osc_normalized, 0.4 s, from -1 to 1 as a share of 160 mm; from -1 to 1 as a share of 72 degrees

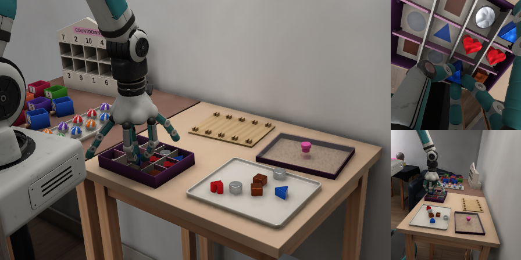R 426 -31 53, 0 0 -100, -66 -75 0, 16, tips 0 -15 147, 101 -33 138, 9 12 147, -11 14 147, -102 -33 138. Camera -480 -670 613, 80 43 -42, 46 -89 -4

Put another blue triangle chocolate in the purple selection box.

[0.000, 0.003, -0.055, 0.000, 0.000, 0.000, 0.99, 0.000, 0.000, 0.000, 0.000, 0.000, 0.000, 0.000, 0.000, 0.000, 0.000, 0.000, 0.000, 0.000, 0.000, 0.000]
